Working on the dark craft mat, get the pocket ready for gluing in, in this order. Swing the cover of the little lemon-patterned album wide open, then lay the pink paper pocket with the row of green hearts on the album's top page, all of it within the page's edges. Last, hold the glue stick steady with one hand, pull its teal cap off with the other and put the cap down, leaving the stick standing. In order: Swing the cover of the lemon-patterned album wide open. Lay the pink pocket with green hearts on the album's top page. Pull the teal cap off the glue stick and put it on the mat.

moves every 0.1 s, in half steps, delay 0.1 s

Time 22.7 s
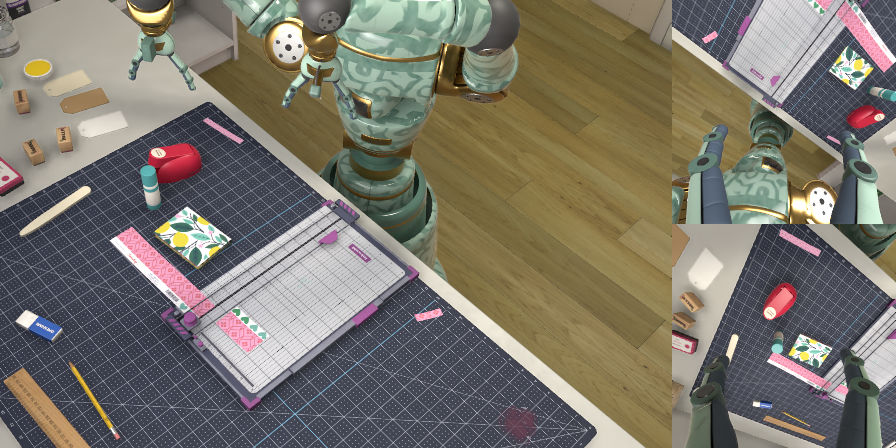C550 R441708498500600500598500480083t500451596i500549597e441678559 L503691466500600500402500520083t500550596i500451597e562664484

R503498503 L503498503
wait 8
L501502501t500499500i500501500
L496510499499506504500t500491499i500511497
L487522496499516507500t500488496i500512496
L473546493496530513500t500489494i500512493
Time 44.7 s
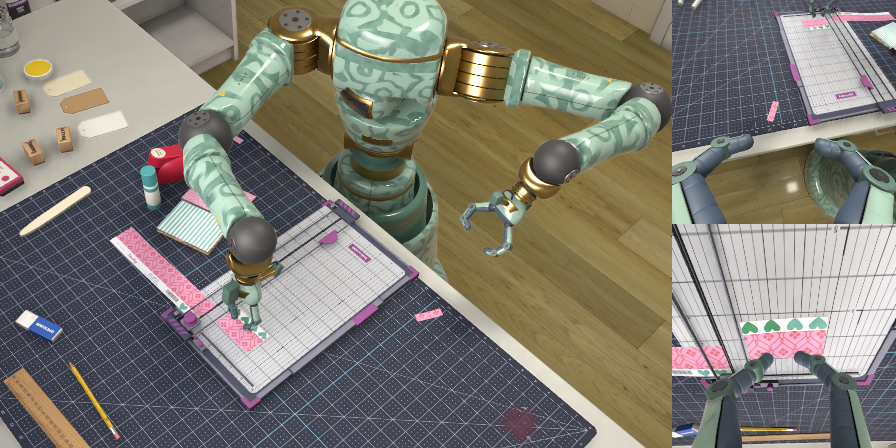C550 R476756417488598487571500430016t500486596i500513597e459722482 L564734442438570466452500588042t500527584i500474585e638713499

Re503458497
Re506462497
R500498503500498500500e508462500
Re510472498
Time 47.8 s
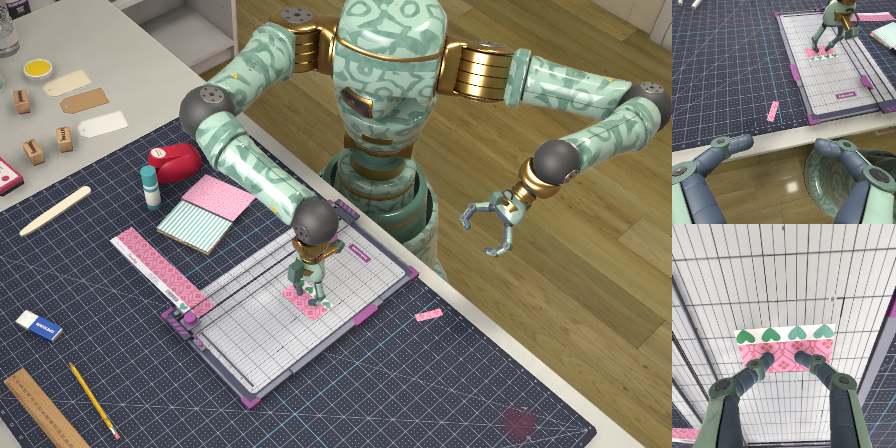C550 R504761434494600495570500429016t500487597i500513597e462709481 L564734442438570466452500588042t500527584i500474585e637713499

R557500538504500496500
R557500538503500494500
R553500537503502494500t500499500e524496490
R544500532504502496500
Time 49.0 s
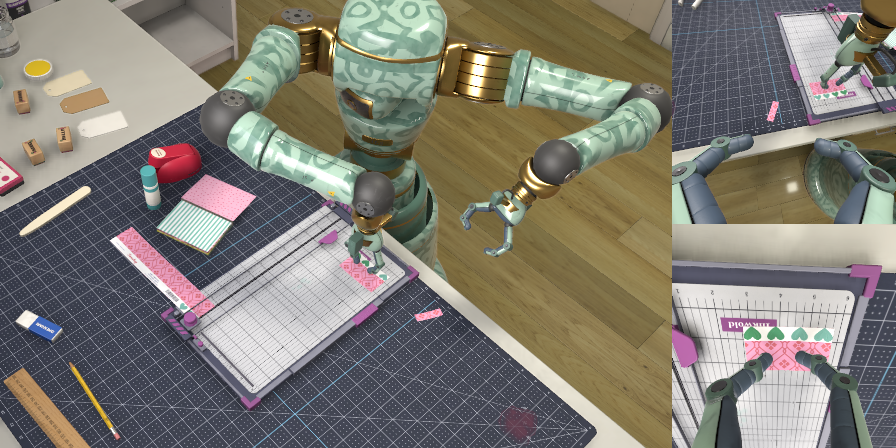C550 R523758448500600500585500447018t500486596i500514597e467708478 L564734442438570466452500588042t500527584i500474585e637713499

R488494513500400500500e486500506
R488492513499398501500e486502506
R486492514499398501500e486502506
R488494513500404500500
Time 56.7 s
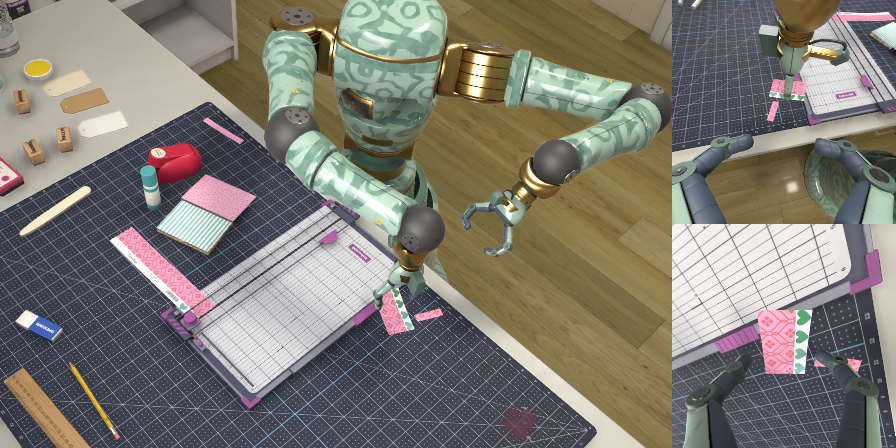C550 R536758429491599496591510540052t500468596i500531597e492711473 L564734442438570466452500588042t500527584i500474585e637713499

R497512503501494496500
R497514503501498499500
R497514503
R496512502
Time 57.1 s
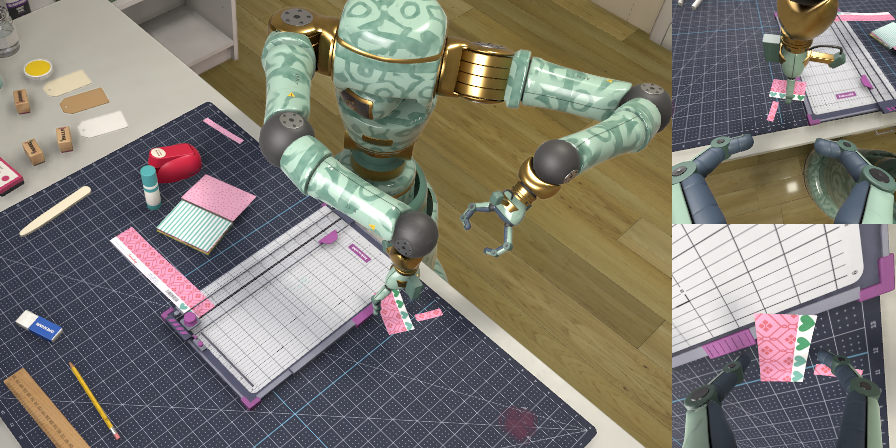C550 R536761429493600497590507543053t500468596i500532597e491713473 L564734442438570466452500588042t500527584i500474585e637713499

R496506502
hold
hold
R500498503t500505500i500495500
hold
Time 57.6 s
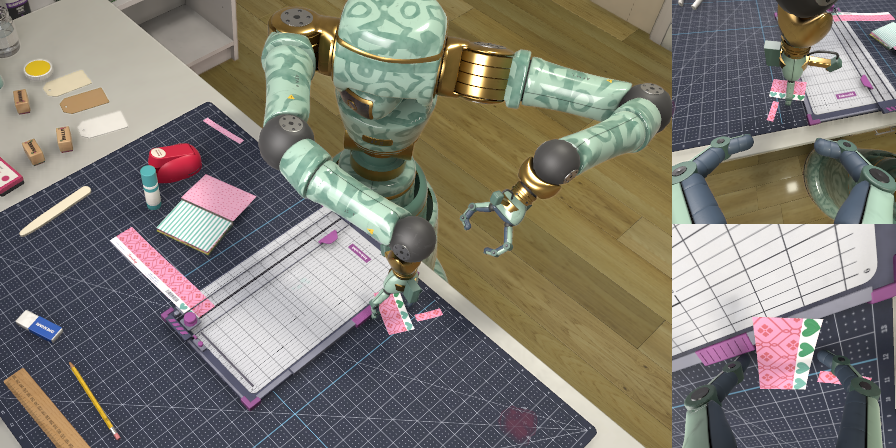C550 R535763429493600497590507543053t500468596i500532597e491714473 L564734442438570466452500588042t500527584i500474585e637713499

Ri500495500
Rt500503500i500496500
Rt500501500i500499500
Ri500498500
hold
Ri500497500
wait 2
R497490503t500502500
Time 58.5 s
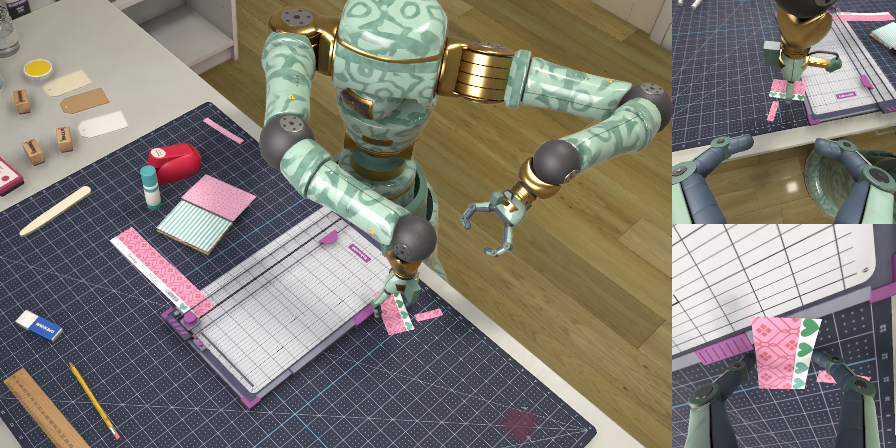C550 R536763429493600497590507543044t500472596i500527597e491714473 L564734442438570466452500588042t500527584i500474585e637713499

R497482503
R497472503
R497468503i500497500
R497472503t500501500
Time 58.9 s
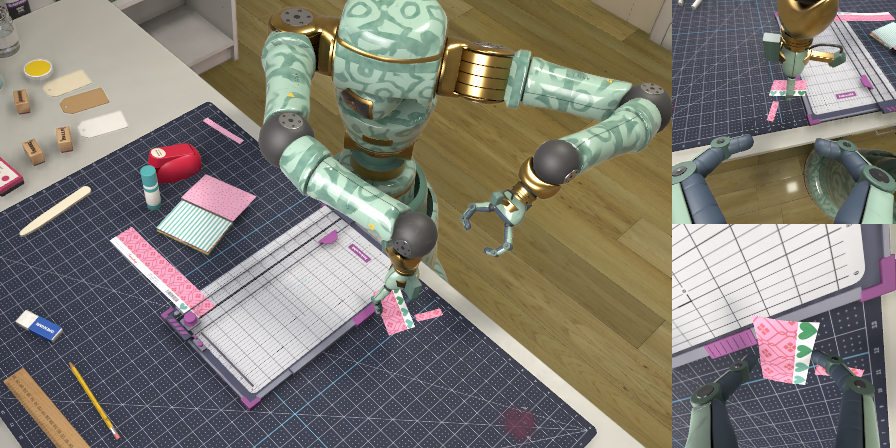C550 R536759429493600497590507543042t500474596i500526597e491712473 L564734442438570466452500588042t500527584i500474585e637713499

R500480503t500502500
R500490503t500501500i500499500
Ri500501500
hold
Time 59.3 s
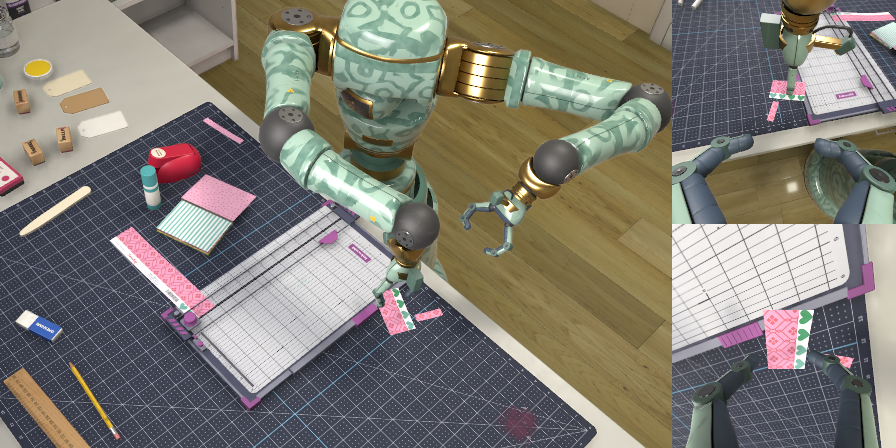C550 R536755429493600497590507543038t500475596i500524597e491711473 L564734442438570466452500588042t500527584i500474585e637713499

hold
R499502501500502500500t500498500i500502500
R499506501500504497500t500493500i500507500
R500510503500504497500t500493500
R500512503500504497500
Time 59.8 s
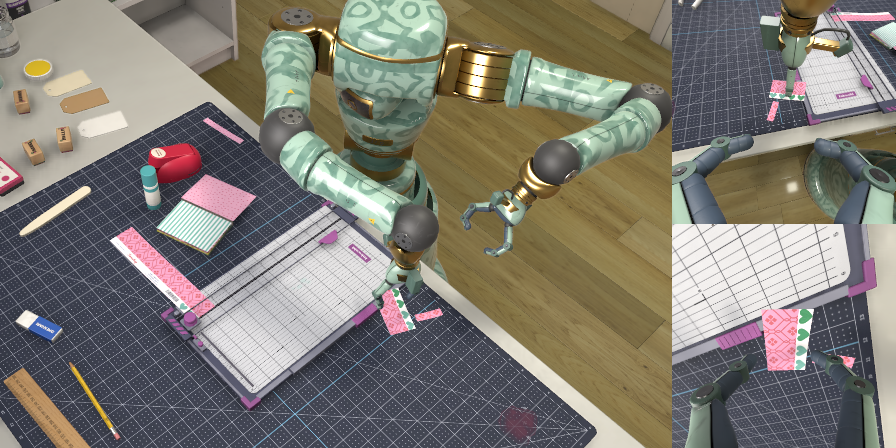C550 R536757429495600497591506541048t500470597i500529597e491712473 L564734442438570466452500588042t500527584i500474585e637713499

R499512501500504497500
R499512501503504497500
R499514501501504499500
R500514503
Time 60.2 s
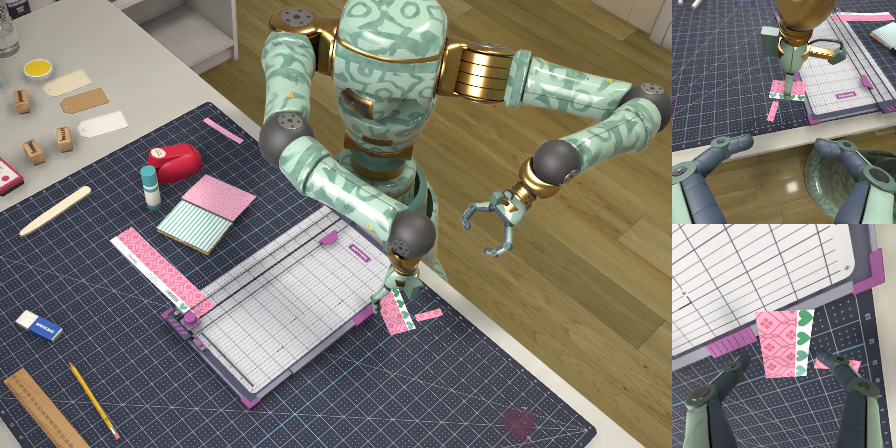C550 R536759429496600499592504539052t500468596i500531597e491713473 L564734442438570466452500588042t500527584i500474585e637713499

R499514501
R499514501
R499508504
R499502504
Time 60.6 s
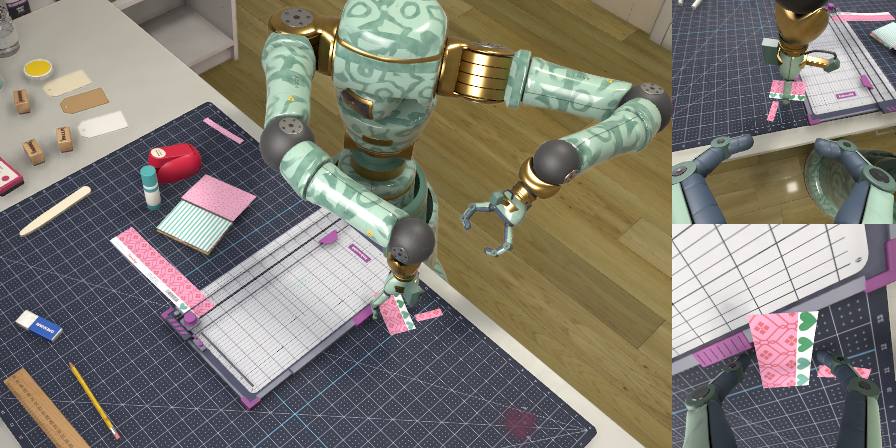C550 R536763429496600498592504539052t500468596i500531597e491715473 L564734442438570466452500588042t500527584i500474585e637713499

hold
hold
Rt500505500i500495500
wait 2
Rt500503500i500496500
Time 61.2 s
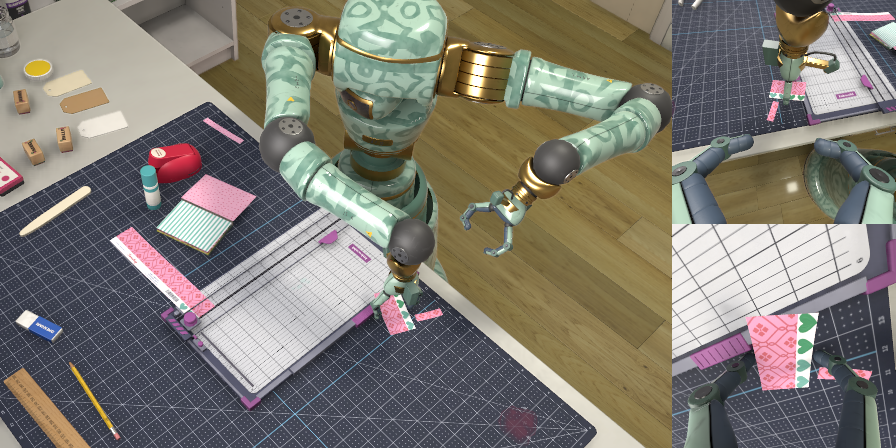C550 R536763429496600498592504539045t500472597i500528597e491715473 L564734442438570466452500588042t500527584i500474585e637713499

Rt500501500
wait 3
R499498504500492497500
R497498509500484497500
R497498511501478499500
R497498511503474497500
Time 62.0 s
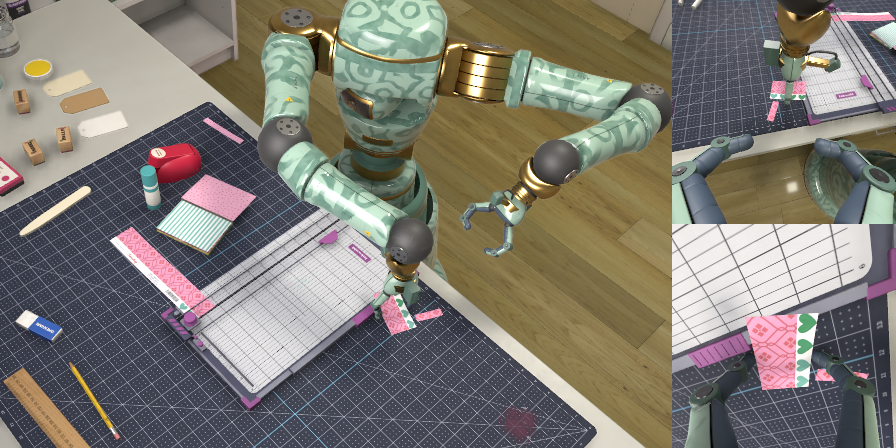C550 R536763429497600498590503544044t500472597i500527597e490716473 L564734442438570466452500588042t500527584i500474585e637713499

R499498513501472496500
R497498511500472497500
R499498510501474499500
R499498510501480499500
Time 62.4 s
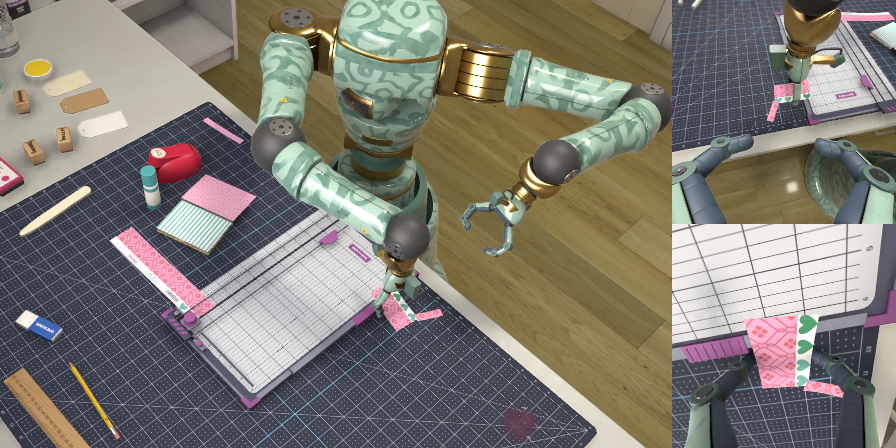C550 R536763431500600499579501561044t500472597i500527597e488716473 L564734442438570466452500588042t500527584i500474585e637713499

hold
R497500503500496500500
hold
hold
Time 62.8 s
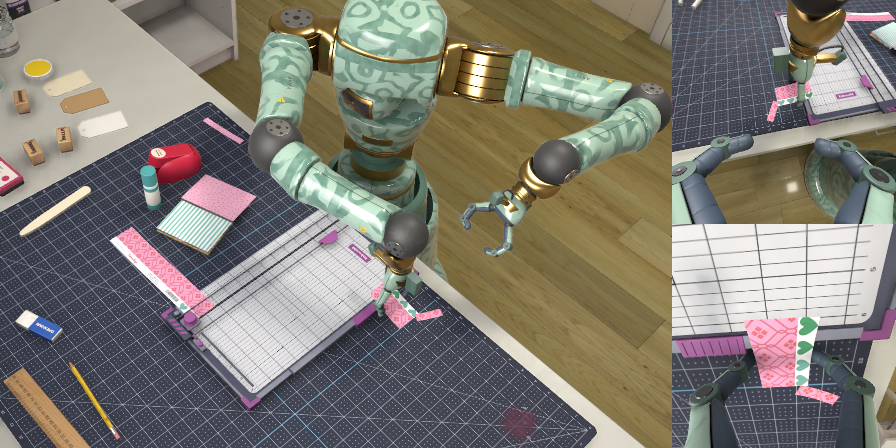C550 R536763432500600500573500569044t500472597i500527597e487716473 L564734442438570466452500588042t500527584i500474585e637713499

R499494504
R499488504
R497484503
R496482504
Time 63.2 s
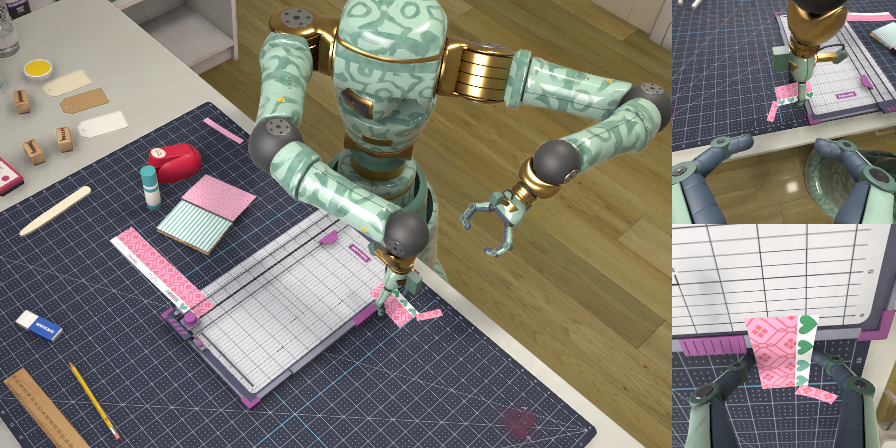C550 R536762432500600500572500569044t500472597i500527597e487716473 L564734442438570466452500588042t500527584i500474585e637713499

R494474506e500482500
R494468506
R496470507
R496476507
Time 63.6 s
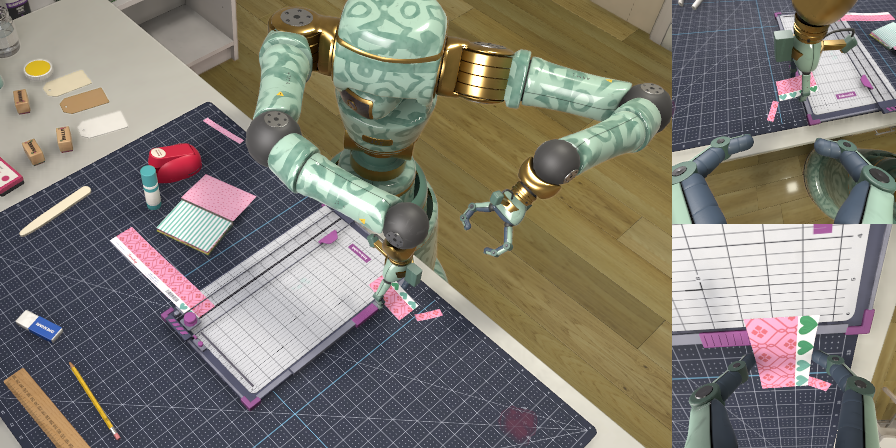C550 R535757433500600500572500569044t500472597i500527597e486712473 L564734442438570466452500588042t500527584i500474585e637713499

hold
R499494501
hold
hold
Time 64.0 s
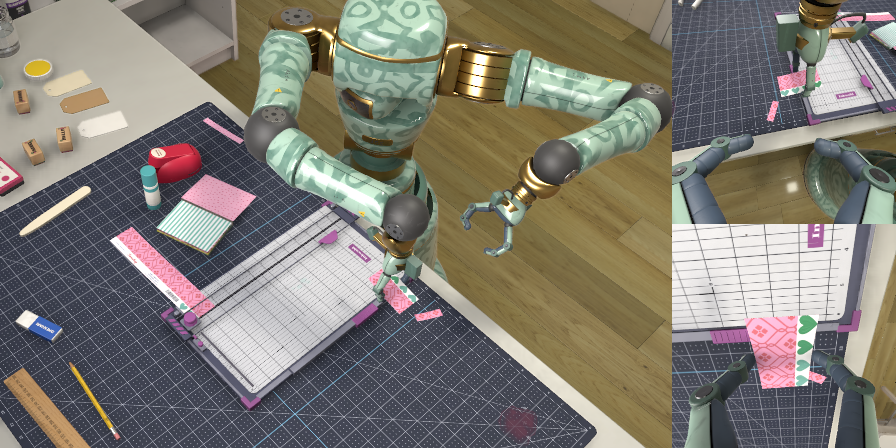C550 R535754433500600500572500569044t500472597i500527597e486711473 L564734442438570466452500588042t500527584i500474585e637713499

R486496509
R472494515499498499500
R450490524499494499500
R431488531500492500500
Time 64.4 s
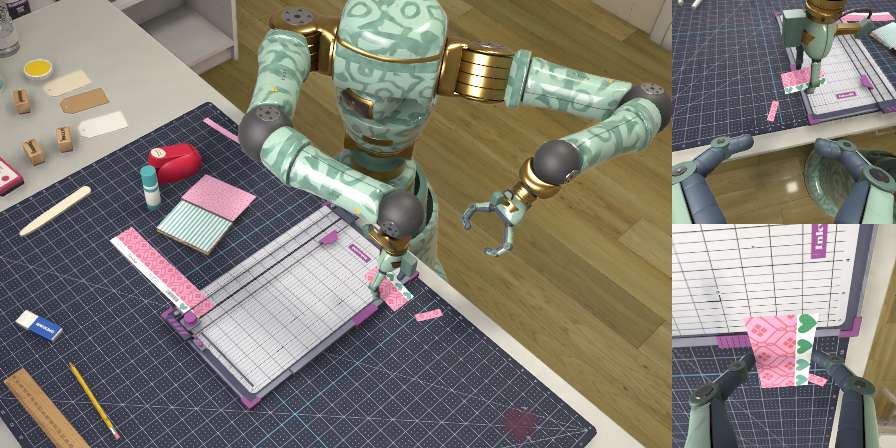C550 R531753435501600500572500570044t500472597i500527597e478710475 L564734442438570466452500588042t500527584i500474585e637713499

R419488538500490500500e416492527
R410490541500490500500e414488534
R409492543500490500500
R409494543500490500500
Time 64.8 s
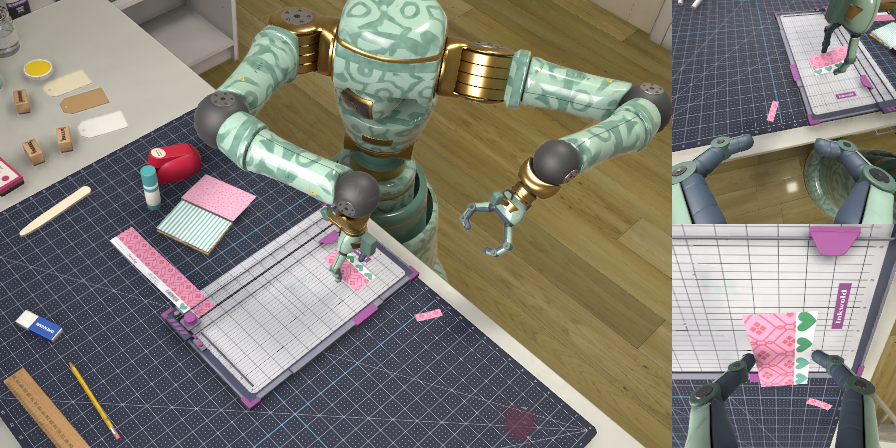C550 R513751443501600500566500575044t500472597i500527597e459709482 L564734442438570466452500588042t500527584i500474585e637713499

R407496542500490500500
R407498542500490500500
R409500540499490499500
R409500540499490499500
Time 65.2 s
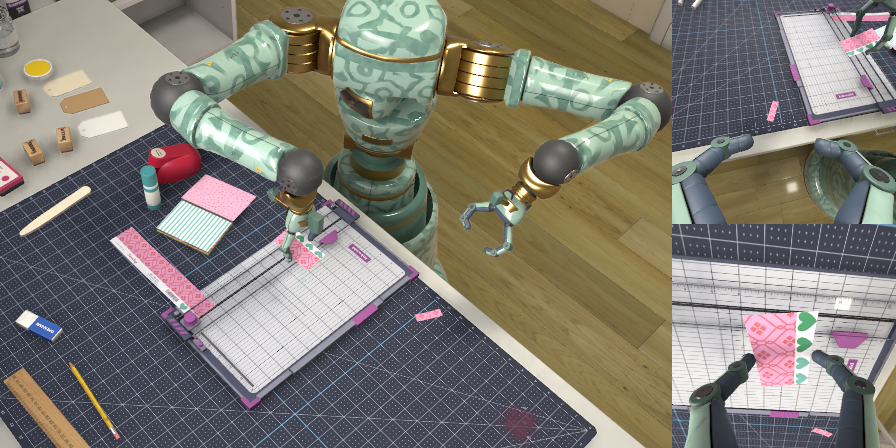C550 R495751451501600500561500579044t500472597i500527597e446710492 L564734442438570466452500588042t500527584i500474585e638713499

R409502543500488500500
R409506543500488500500e452508573
R410508541500490500500e459504574
R412508540500490500500
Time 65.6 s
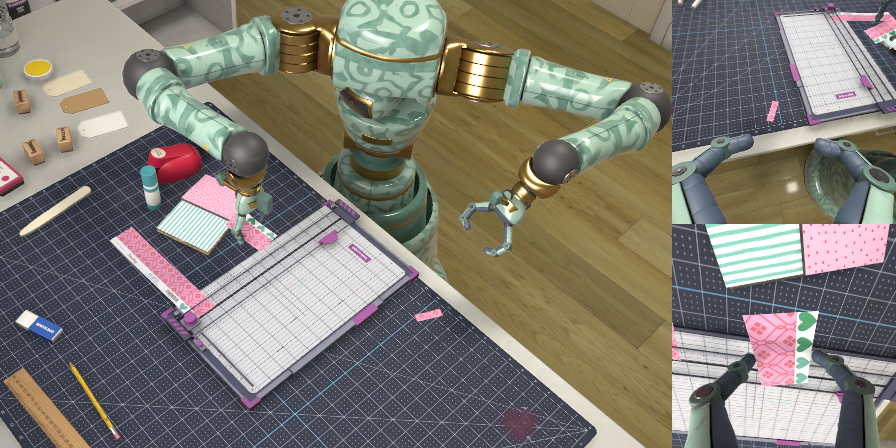C550 R473752461502600499553500585044t500472597i500527597e431712512 L564734442438571466452500588042t500527584i500474585e637713499

R416512539500490500500
R424512535500492500500
R445508525499494501500
R466506515
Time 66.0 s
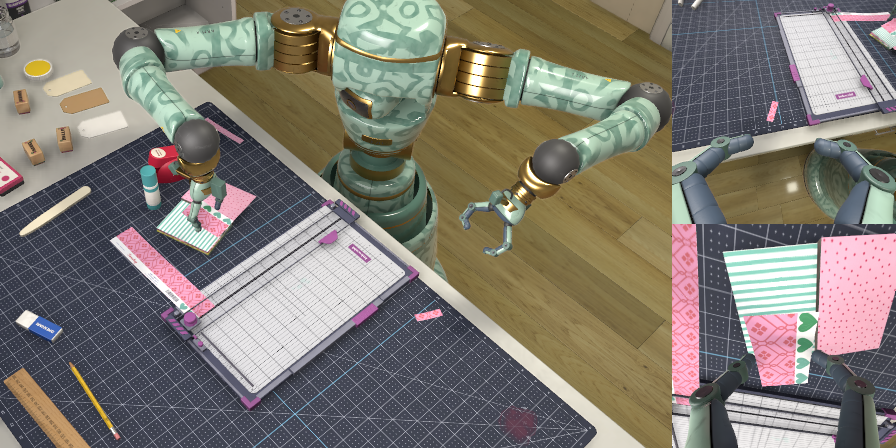C550 R455755469502600499548499588044t500472597i500527597e426715526 L564734442438571466452500588042t500527584i500474585e637713499

R485502507
hold
hold
hold
hold
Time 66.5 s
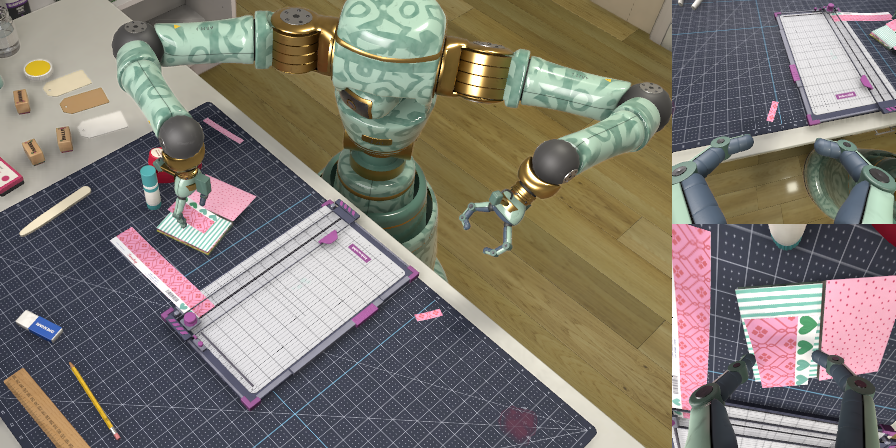C550 R452755470502600499547500588044t500472597i500527597e426715528 L564734442438571466452500588042t500527584i500474585e637713499

hold
R504498501
hold
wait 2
R499508501
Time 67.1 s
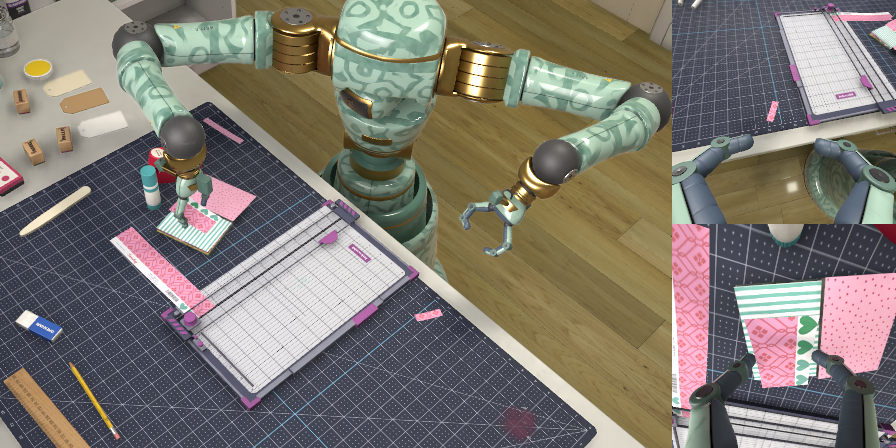C550 R453755470502600499547500588044t500472597i500527597e426715528 L564734442438571466452500588042t500527584i500474585e637713499

R496516502500498500500
R493518502
R496518502
R499516501
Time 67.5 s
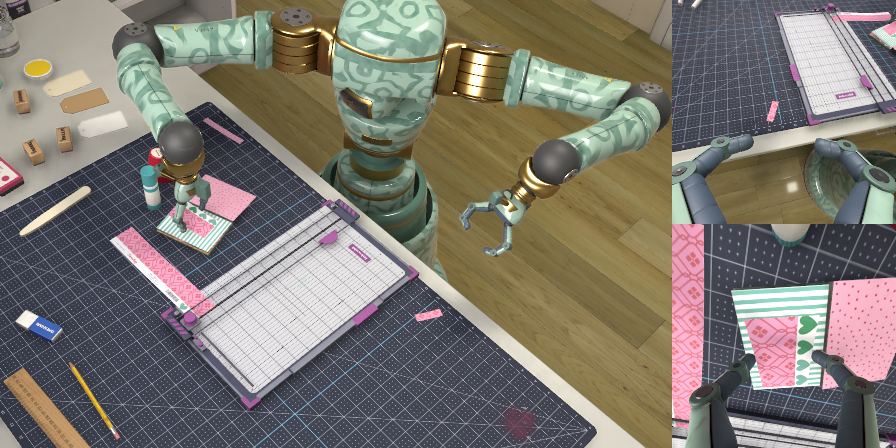C550 R452759470502600499546500589044t500472597i500527597e426716528 L564734442438571466452500588042t500527584i500474585e637713499

R501512501
R501506501
hold
hold
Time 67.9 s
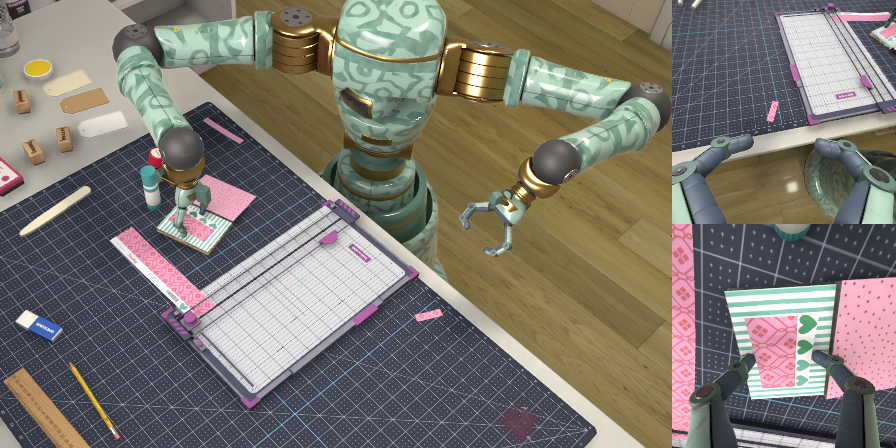C550 R452761469502600499546500589044t500472597i500527597e426717528 L564734442438571466452500588042t500527584i500474585e637713499

hold
Rt500500499i500499500
Rt500497500i500503500
Rt500496500i500505500
Rt500496500
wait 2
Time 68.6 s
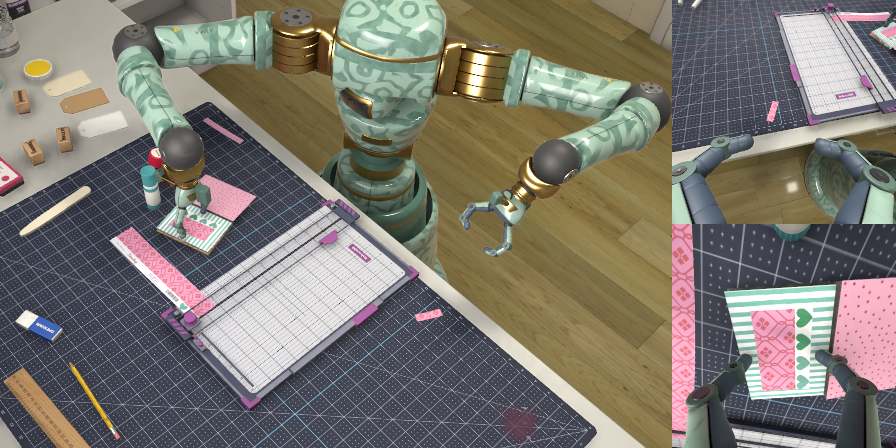C550 R452761469502600499546500589051t500469596i500530597e426717528 L564734442438571466452500588042t500527584i500474585e637713499

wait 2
Lt500502504i500497504
Lt500509510i500490509
Lt500518512i500482511
Lt500517509i500482509
Lt500513503i500487504
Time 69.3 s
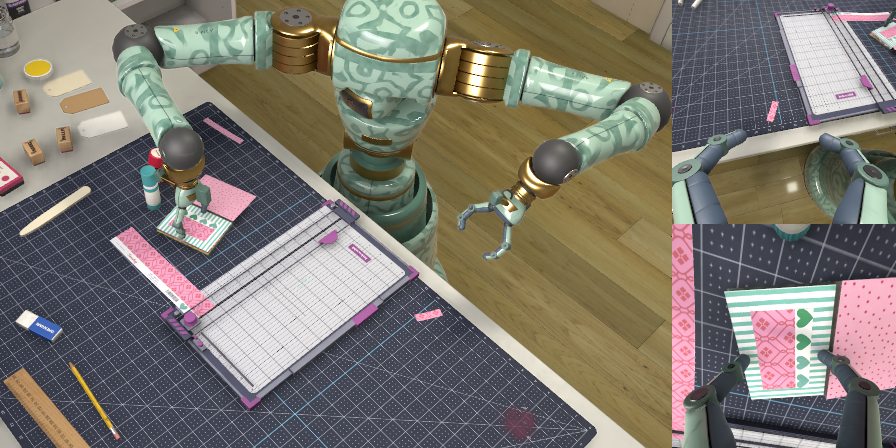C550 R452761469502600499546500589053t500468596i500532597e426717528 L564734442438571466452500588069t500539596i500460595e637713499

Lt500507500
hold
hold
R500488503
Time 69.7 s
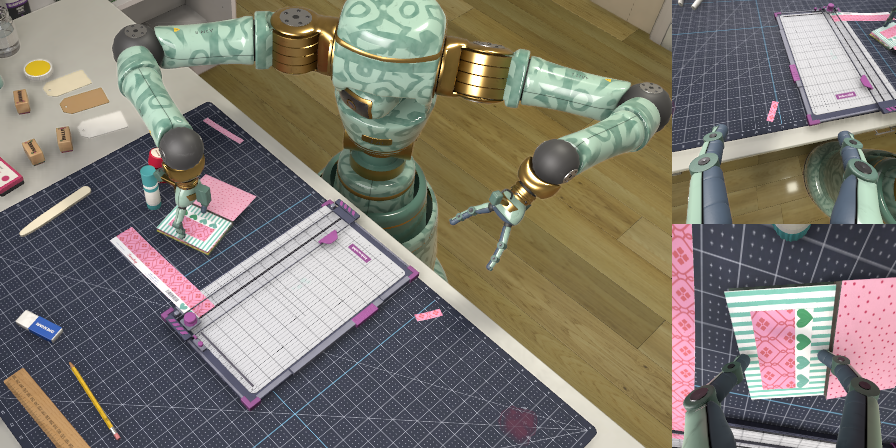C550 R452761469502600499546500589053t500468596i500532597e426717528 L564734442438571466452500588083t500549597i500451597e637713499

R500476503
R497470503499502499500
R493464507497504494500
R485446516494506492500
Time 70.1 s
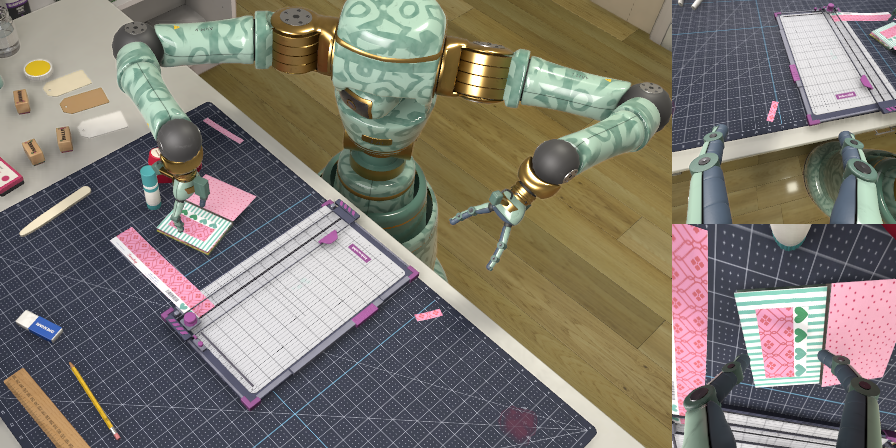C550 R451756470503600498547500588053t500468596i500532597e426716528 L564734442438571466452500588083t500550596i500451597e637713499

R474428525488512489500
R457422539477524475500
R440428554465534461500
R429450565458542454500
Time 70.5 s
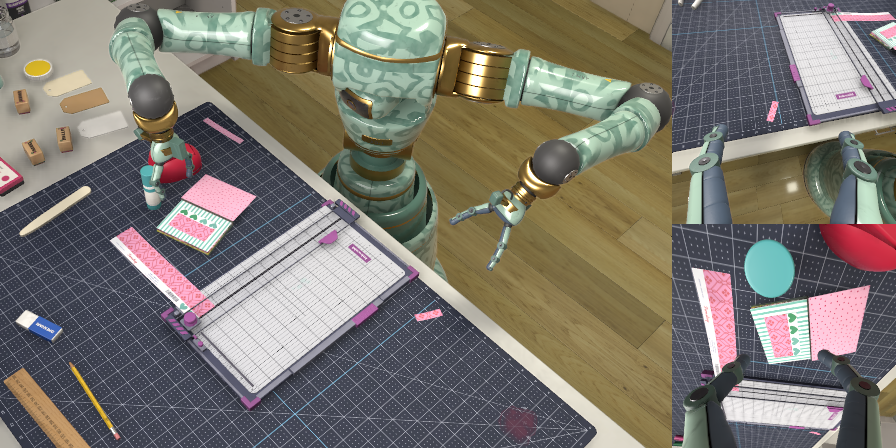C550 R444741476517597484559503581053t500468596i500532597e424715540 L564734442438571466452500588083t500550596i500451597e637713499

R426478568455544451500e528536630 Le498496496
R436514558464536460500e535538603
R453542543475524474500
R471544527487514485500
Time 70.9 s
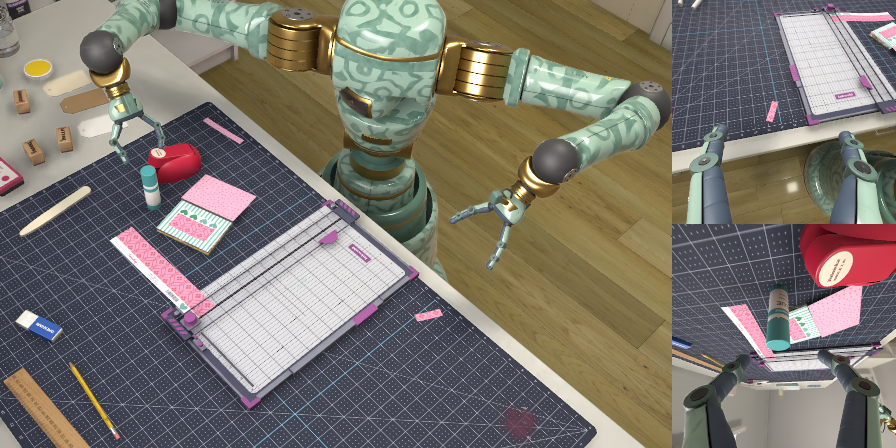C550 R430739488536579450580501559053t500468596i500532597e430722567 L564734442438570466452500588083t500550596i500451597e637713499

R486532514494506492500
R496516507
hold
hold
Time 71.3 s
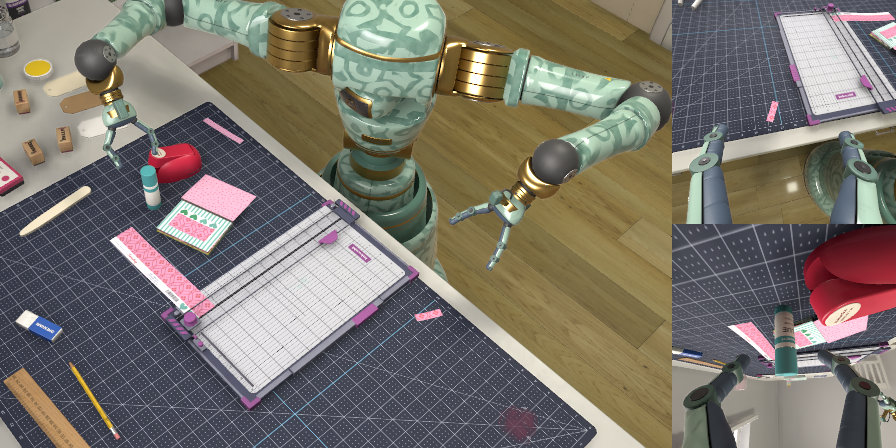C550 R427745491538574445583499556053t500468596i500532597e433724573 L564734442438571466452500588083t500550596i500451597e637713498

hold
R506506494499502501500t500506500i500495500
R511514488
R515522484
R517528480t500499500i500499500
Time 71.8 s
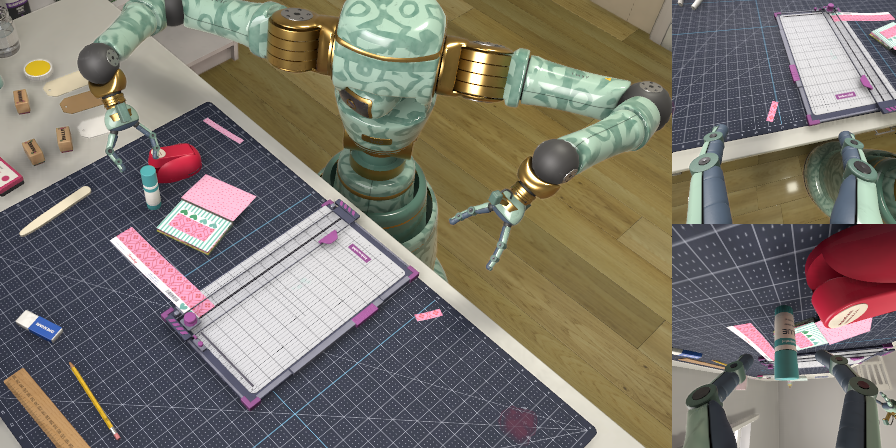C550 R428748489537574444584500555045t500472596i500528597e433724572 L564734442438571466452500588083t500550596i500451597e637713498

R515530478t500508499i500486498
R514526480t500501500i500499500
R512520484t500511498i500486497
R511516488t500498500i500504500
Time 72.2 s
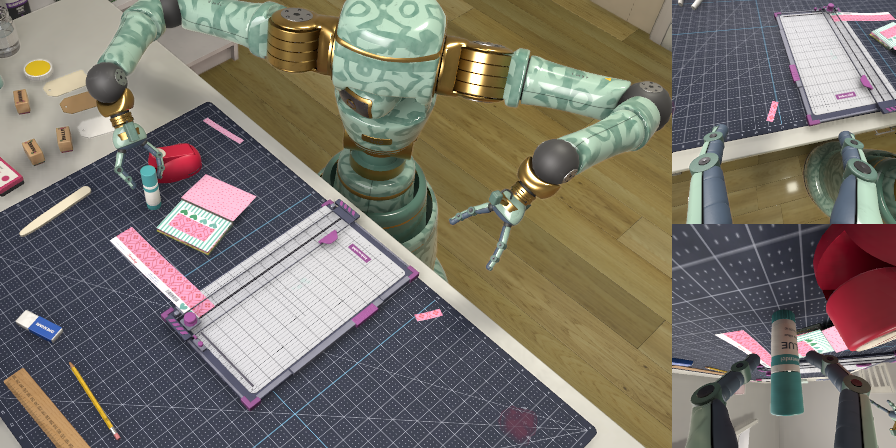C550 R431753485537574444583500555033t500477596i500521596e431723570 L564734442438571466452500588083t500550596i500451597e637713498

R507510496
R503502500
Rt500497501
hold
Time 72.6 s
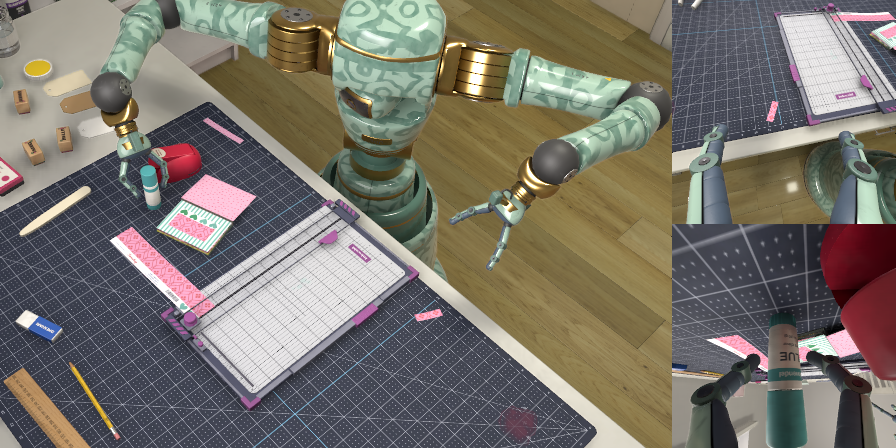C550 R432756483537574444583500555039t500475596i500524596e431723569 L564734442438571466452500588083t500550596i500451597e637713498

Rt500505500i500495500
Rt500505500i500495500
Rt500505500
Rt500505500i500495500
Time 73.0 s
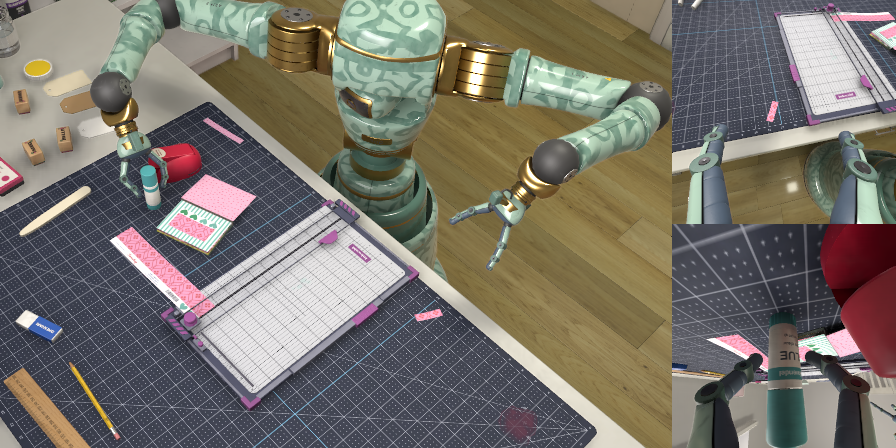C550 R432756483537574444583500555031t500479596i500520596e431723569 L564734442438571466452500588083t500550596i500451597e637713498

Rt500505500i500496500
Rt500505500i500496500
Rt500505500i500496500
Rt500501500i500496500
Rt500506498i500491498
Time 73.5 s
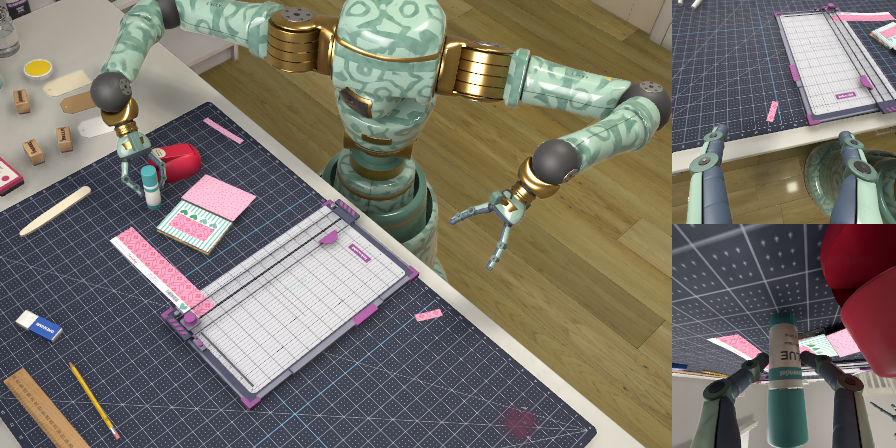C550 R432756483537574444583500555023t500484597i500517597e431723569 L564734442438571466452500588083t500550596i500451597e637713498

Rt500512495i500482493
Rt500517492i500476488
hold
Rt500515494i500480491
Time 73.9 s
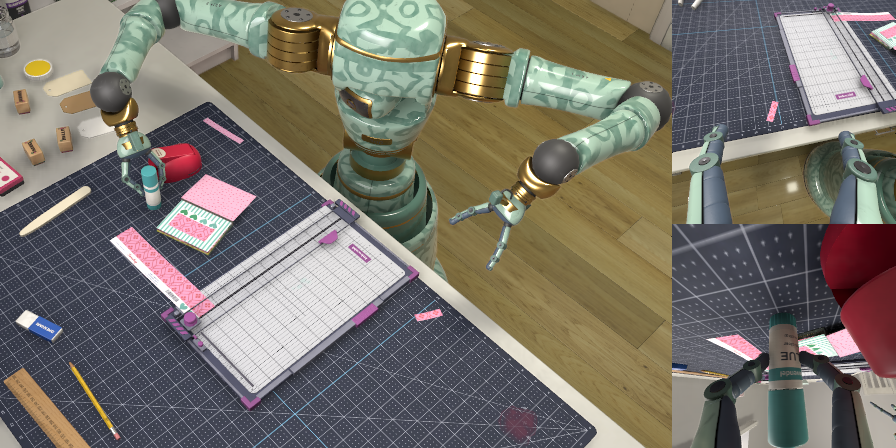C550 R432756483537574444583500555019t500485596i500515596e431723569 L564734442438571466452500588083t500550596i500451597e637713498

Rt500509497i500487495
Rt500507498i500489497
Rt500506499i500492498
Rt500502499i500497499
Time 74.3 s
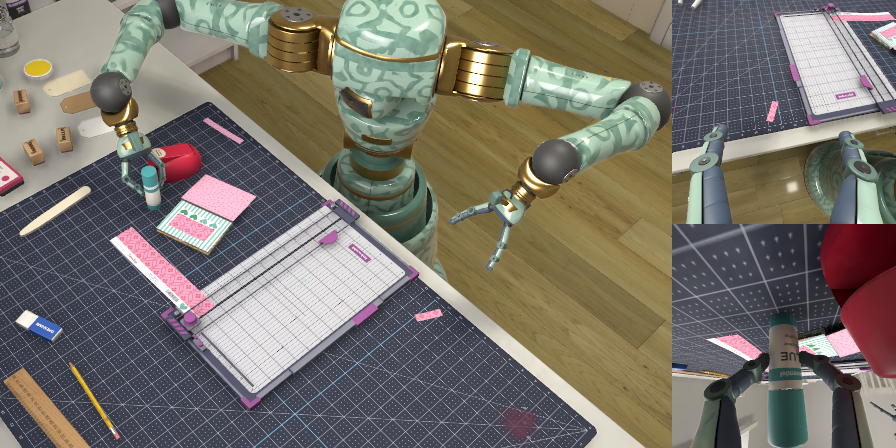C550 R432756483537574444583500555020t500485596i500515596e431723569 L564734442438571466452500588083t500550596i500451597e637713498

Rt500500499i500501500
Rt500497500i500503500
Rt500497500i500503500
hold
hold
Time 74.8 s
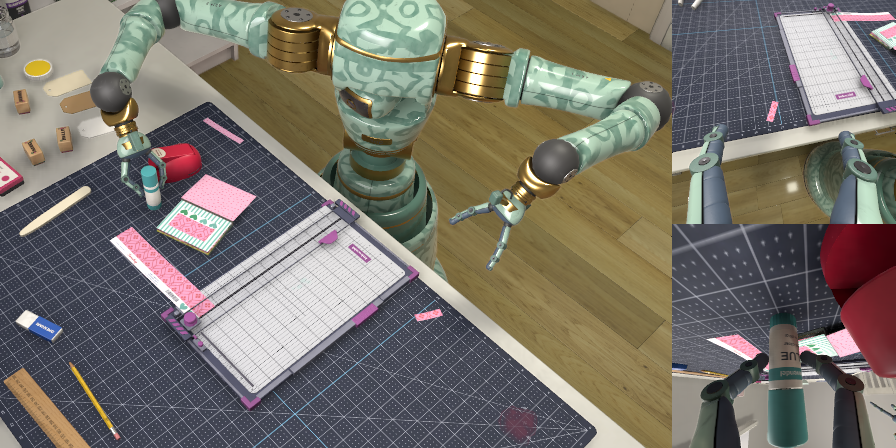C550 R432756483537574444583500555027t500481596i500519597e431723569 L564734442438571466452500588083t500550596i500451597e637713498

Rt500499500i500501500
Rt500499500
Rt500499500
Rt500499500
R501498499
R504498496t500504500i500495500
hold
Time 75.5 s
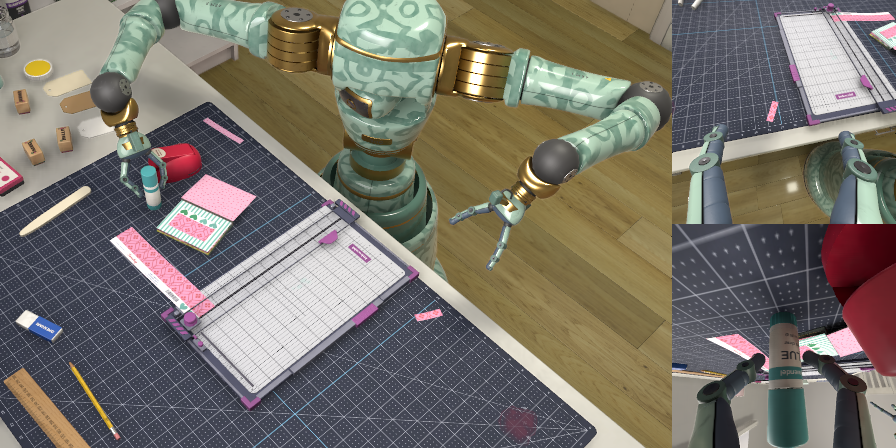C550 R432756483537574444583500555029t500480596i500520597e431723569 L564734442438571466452500588083t500550596i500451597e637713498

Rt500504500i500495500
Rt500504500i500495500
Rt500506498i500491497
Rt500512496i500482493
Rt500517493i500476488
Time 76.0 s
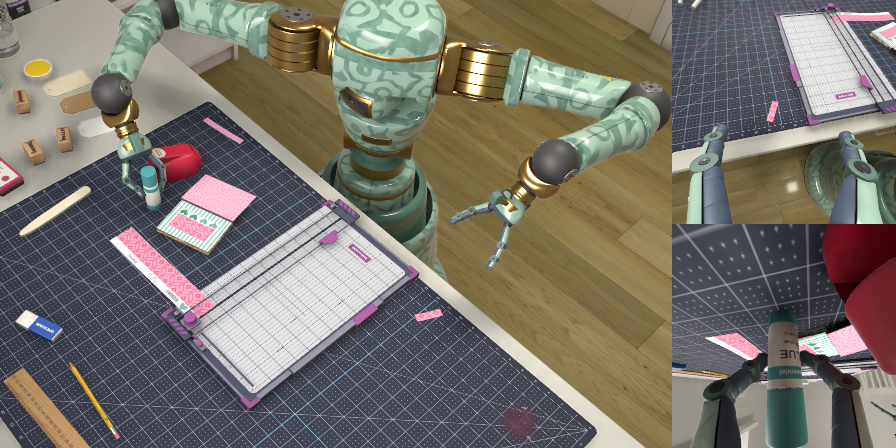C550 R433756482537574444583500555021t500484596i500516597e431723568 L564734442438571466452500588083t500550596i500451597e637713498

Rt500516493
Rt500517493i500476488
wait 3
R501488501 L490498504500502500500t500491500i500512500
R504474501499498501500 L475498509500506500500t500488500
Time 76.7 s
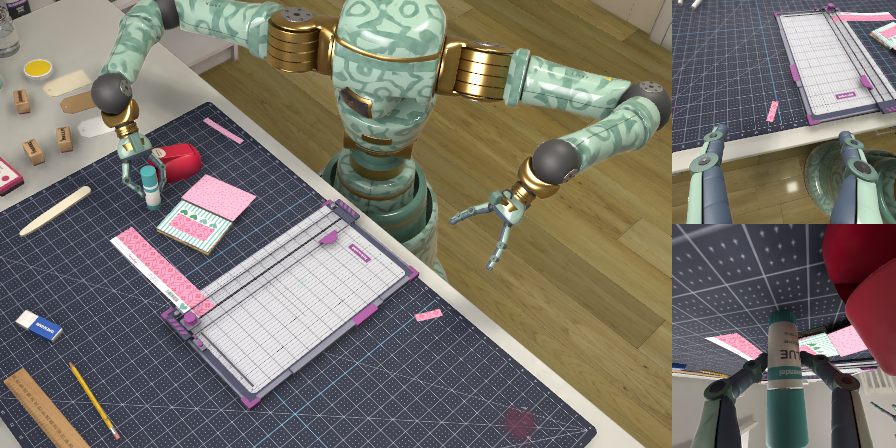C550 R433755482537574444583500555019t500485596i500515596e431723568 L564734442438571466452500588083t500549597i500451597e637712498

R517462494499488501500 L451496517500512500500t500489499i500510499
R535458487500476500500 L428494523500516500500t500491499i500509499
R555472478500464500500 L410494527500520500500t500493500i500511500
R566488475500456500500 L400494532500522500500t500494500i500511500
